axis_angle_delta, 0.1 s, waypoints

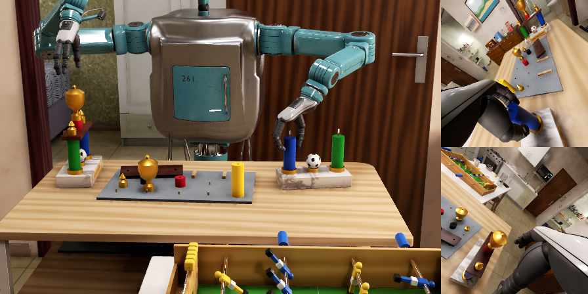R 462 -329 317, 0 0 -100, 100 0 0, 96, tips 15 -12 123, 21 106 124, 4 106 125. L 507 334 118, 0 0 -100, -66 75 0, 43, tips 15 -18 124, 24 -76 125, 6 -76 126. Base. Camera 2275 473 617, -94 -18 -27, -19 98 -1

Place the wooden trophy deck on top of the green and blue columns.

right position: 0.0 0.0 0.0
left position: 0.0 -0.7 6.1; gripper: 5.2; thumb: 0.0 0.6 0.0; index: 0.0 -0.6 0.0; middle: 0.0 -0.6 0.0
base: 0.0 0.1 0.0
